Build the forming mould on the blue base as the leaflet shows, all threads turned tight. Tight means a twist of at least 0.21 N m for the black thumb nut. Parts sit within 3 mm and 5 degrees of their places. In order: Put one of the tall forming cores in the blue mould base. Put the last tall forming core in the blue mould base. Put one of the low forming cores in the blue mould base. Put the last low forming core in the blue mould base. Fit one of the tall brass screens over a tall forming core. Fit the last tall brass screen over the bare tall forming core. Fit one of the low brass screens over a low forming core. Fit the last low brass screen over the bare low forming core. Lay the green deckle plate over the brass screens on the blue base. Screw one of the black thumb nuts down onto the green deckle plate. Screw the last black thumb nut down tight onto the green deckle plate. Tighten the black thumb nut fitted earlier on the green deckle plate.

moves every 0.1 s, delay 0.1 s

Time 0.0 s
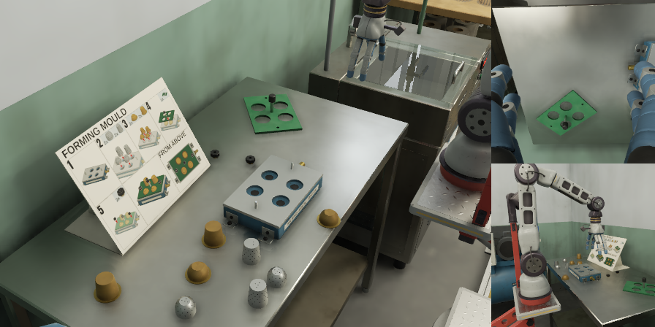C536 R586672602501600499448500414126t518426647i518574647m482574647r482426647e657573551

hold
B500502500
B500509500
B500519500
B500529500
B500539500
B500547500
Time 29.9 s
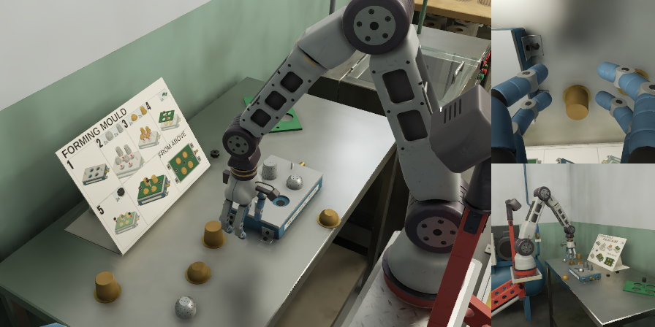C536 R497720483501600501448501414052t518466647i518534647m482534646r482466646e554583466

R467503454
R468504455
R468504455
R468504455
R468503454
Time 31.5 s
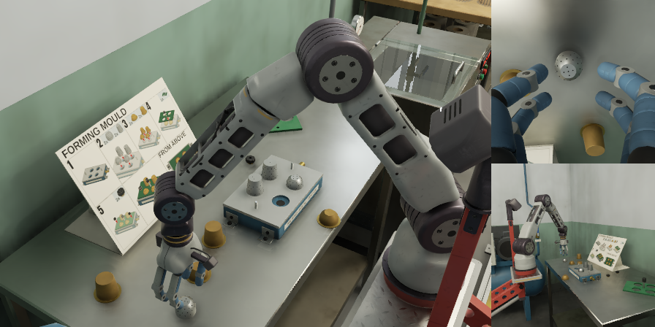C536 R468723440500600500448500414052t518466647i518534647m482534646r482466646e535593447

R501522505t500501500i500499500r500501500
R501527504t500505499i500493499m500494499r500507499
R500528502t500502500i500499500m500499500r500501500
R501524501t500504500i500496500m500496500r500504500
R500518500t500505500i500495500m500495500r500505500
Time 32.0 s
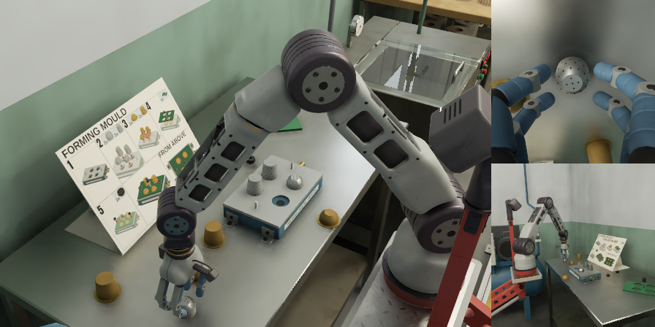C536 R468735441500600500448500414045t518470647i518531646m482531646r482469646e528599447

R500513500t500509500i500491500m500491500r500509500
R500507500t500511500i500489500m500489500r500511500
Rt500505500i500494500m500490500r500510500
Rt501500500i500495500m500501500r500501500
Rt500504499i500495499m500496499r500504499
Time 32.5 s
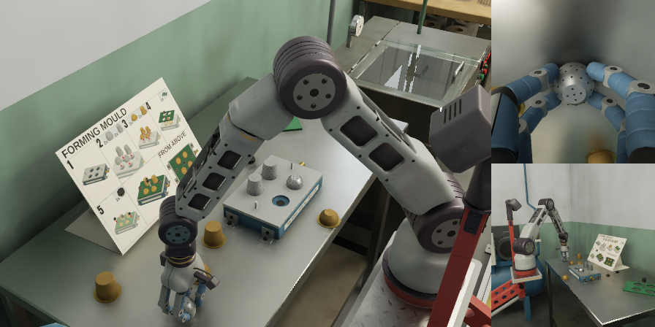C536 R468739441500600500448500414028t518478647i518522647m482523647r482478647e526601447

Rt500509497i500489496m500490496r500509496
Rt500510497i500489496m500488497r500512496
Ri500488496m500489497
R500495500r500512496
R500486500i500488496m500490497
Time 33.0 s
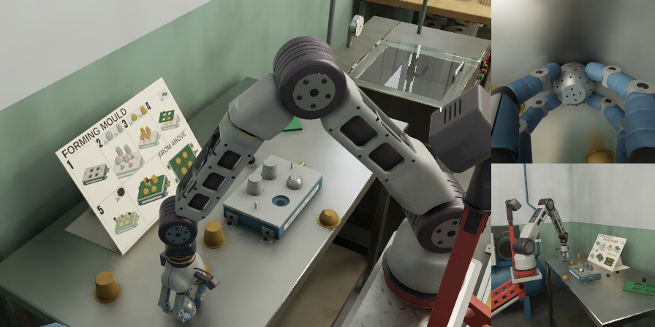C536 R468739441500600500448500414024t519481646i518521646m482521646r482479646e526601447

R504476506
R512470516i500487495m500489496r500513496
R521470529t499508497
R528476538t499509497i500485495m500487496r500515495
R532483545t499510496i500485494r500516494
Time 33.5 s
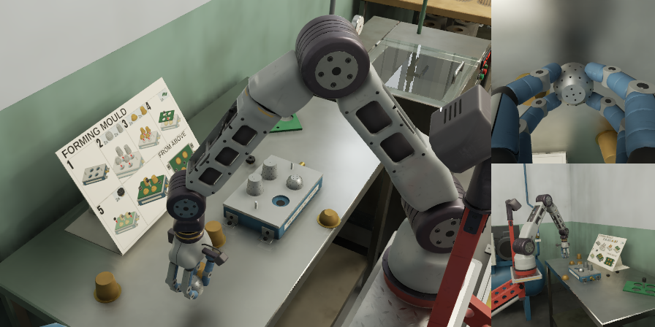C536 R475726452499600500448500414023t519481646i518520646m482521646r482479646e538591453

R534488547m500487496
R535491548
R535492547
R535491547
R534491547501500499500
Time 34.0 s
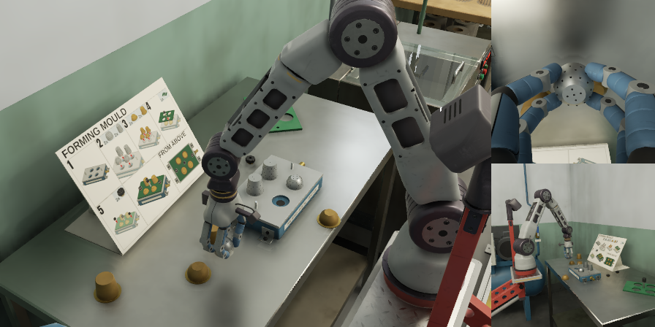C536 R492721476499600499448499414023t519481646i518520646m482521646r482480646e551584464

R534492548
R535492548
R535491548
R535492547
R534493548
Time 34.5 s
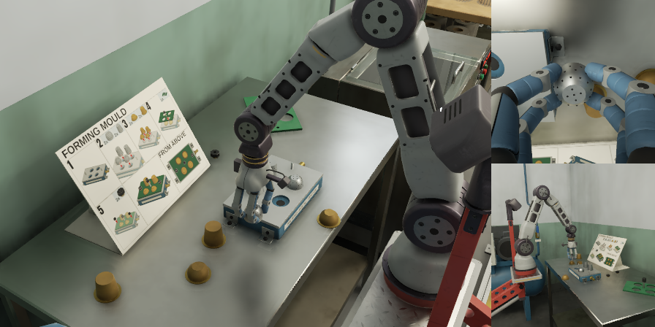C536 R507717497500600499448499414023t519481646i518520646m482521646r482480646e561581471

R535496548
R532502544
R528512538t499509497i501484495m501486496r501515495
R519520527
R510522514
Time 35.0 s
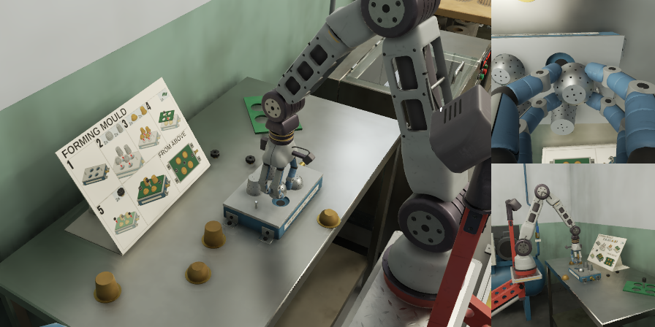C536 R523720520500600499448499414023t519481646i518520646m482521646r482480646e566582482

R502517503
R500508500i501484494m501486495r501515495
hold
hold
Ri501484494m501486495r501515495
R500501500i501484494m501486495r501515495
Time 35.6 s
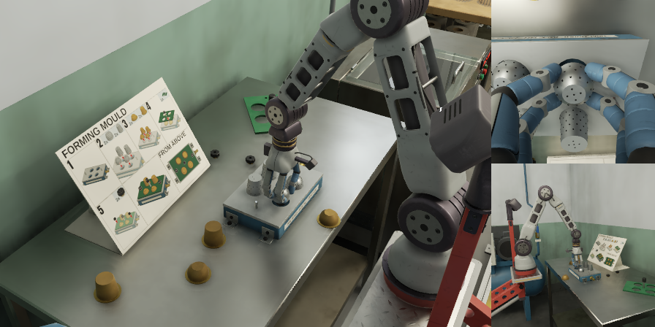C536 R524724521500600500448500414023t519481646i518520646m482521646r482479646e564583485

R500504500i501484494m501486495r501515495
R500508500i501484494m501487495r501515495
R500508500i501484494m501487495r501515495
R500507500i501484494m501487496r501515495
R500506500i501484494m501487496r501515495
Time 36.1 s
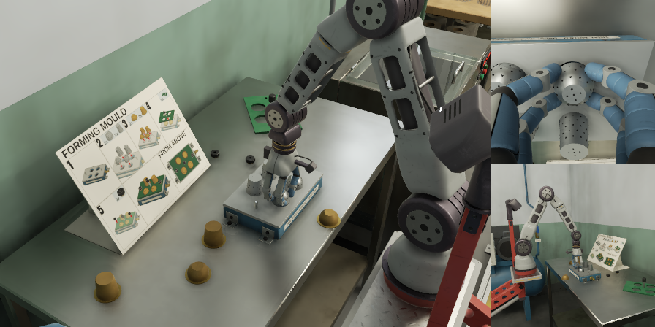C536 R524727521500600500448500414023t519481646i518520646m482521645r482479646e562584486

R500506500i502484494m502487496r502515495
R500504500i502484494m502487496r502515495
Ri502485494m502487496r502515495
Ri502485495m502487496r502515495
Ri502485495m502487496r502515495
Ri502485495m502487496r502515495
Rt499505499i501492498m501493498r501508498
Rt500499500i500499500m500499500r500501500
Ri500501500m500501500r500499500
hold
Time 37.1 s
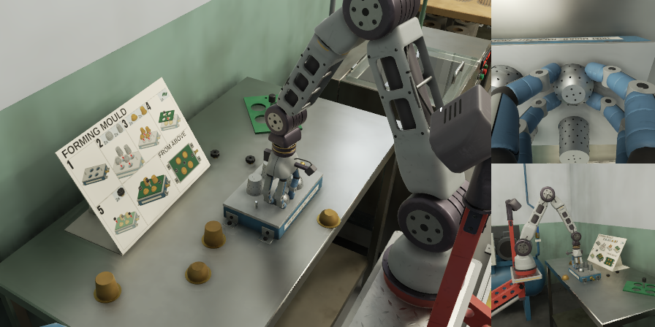C536 R524728521500600500448500414025t519480646i518521646m482522646r482478646e561585487

R500501500t500499500i500501500m500501500r500499500
Rm500501500
Rt500496500i500504500m500504500r500496500
Rt500495500m500505500
Ri500504499r500496499
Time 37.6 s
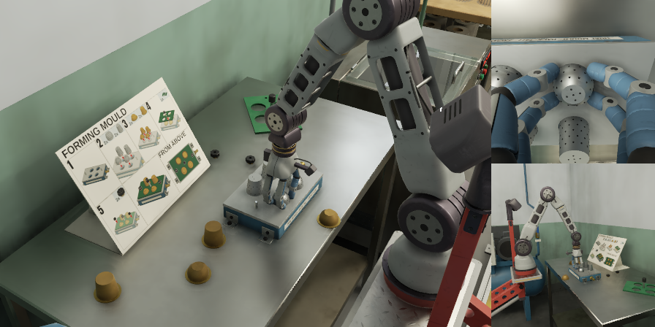C536 R524728521500600500448500414029t519478646i518523646m482524646r482475646e561585488

Rt499496500i500504500
R500496500t499494500i500506500m500502500r500495500
R500487500t499490500i500510500m500507500r500494500
R495475498500496500500t500490501i500510501m500509501r500492501
R488466494500490500500t500495501i500506501m500507501r500495501
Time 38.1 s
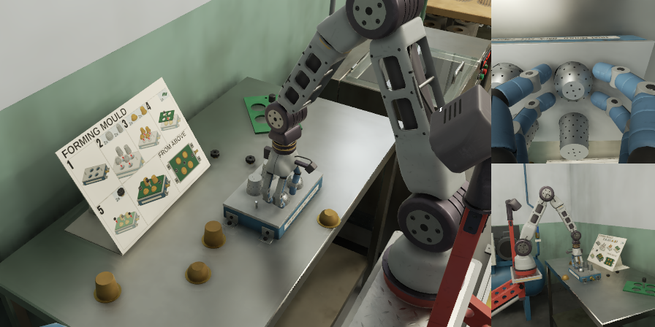C536 R523724521500600500450500414050t518466646i518532646m482532646r482468646e564583485

R475467487500482500500r500497501
R462476479500475500500
R451488474500471500500
R448496473500469500500
R447502473500469500500
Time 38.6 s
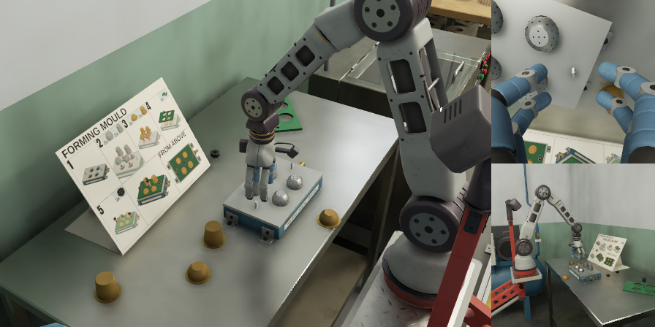C536 R504713511500600500490500401054t518465647i518535647m482535647r482465647e561582476

R448506473500470500500
R451510474500473500500
R456514477500478500500
R467517483499486501500
R482519490499494501500
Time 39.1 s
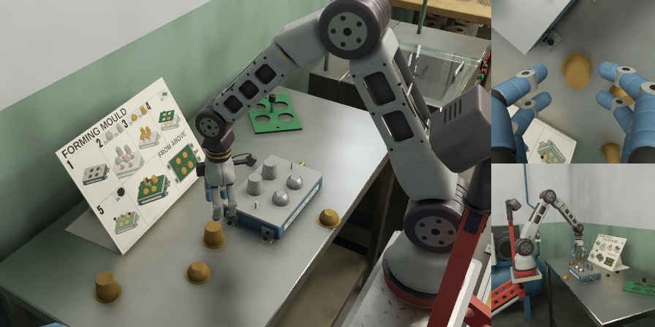C536 R482719498501600500531500405054t518465647i518535647m482535647r482465647e545589474

R494515497
hold
hold
hold
hold
R501509499
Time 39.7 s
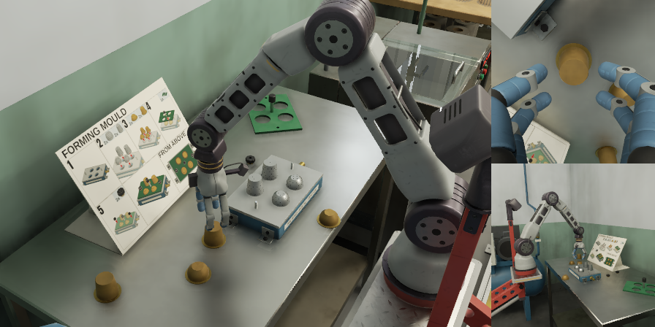C536 R480723497500600500532500405054t518465647i518535647m482535647r482465647e542591475

R501519499t500502500i500498500m500498500r500502500
R501529499
R500530500t500506499i500492499m500492499r500507499
R500527500t500502500i500498500m500499500r500502500
R500519500t500504500i500496500m500496500r500504500
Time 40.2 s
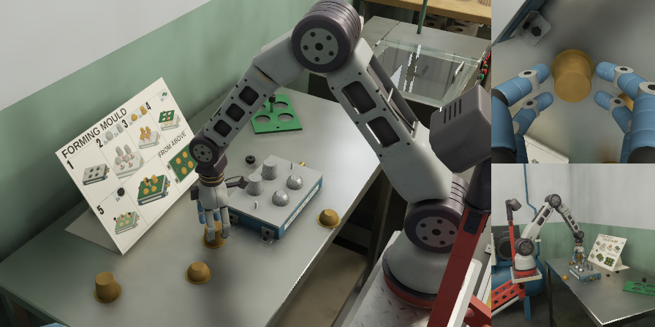C536 R481735497500600500532500405045t518469647i518530646m482530646r482470646e535597477

R500510500t500506500i500495500m500495500r500505500
Rt500509500i500491500m500491500r500509500
Rt500511500i500489500m500489500r500511500
Rt500505500i500495500m500495500r500505500
Rt500501500i500499500m500499500r500501500
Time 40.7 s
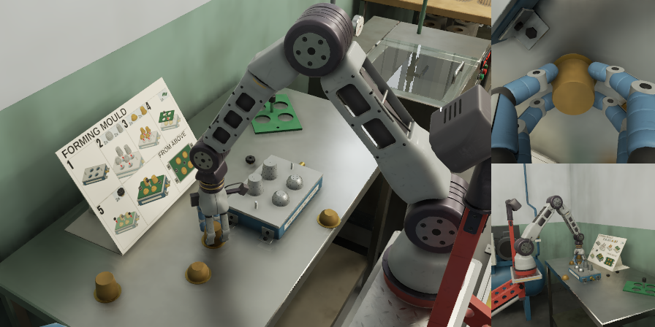C536 R481737497500600500532500405031t518477647i518524647m482524647r482477647e533598478

Rt500504498i500493498m500494498r500506498
Rt500508497i500488496m500488496r500511496
R500496500t500510496i500485495m500485495r500514495
R500487500
R501475501m500487496
R502463502500502500500r500512496
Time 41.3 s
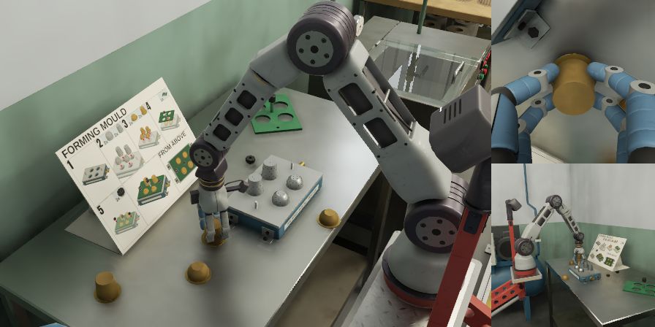C536 R481733497500600500532500405028t518479646i518523646m482523646r482478646e536596477

R506455507500506500500
R511452515500510501500
R519458525500513501500
R526468534500513501500
R531480541500513500500
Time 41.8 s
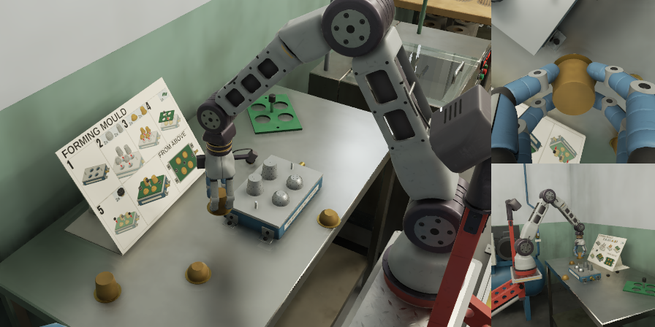C536 R486713505499600500518500402028t518479646i518523646m482523646r482478646e549587475

R533489545500513500500
R534495546500514500500
R534497546501514501500
R535497546501513501500
R535498546501513500500
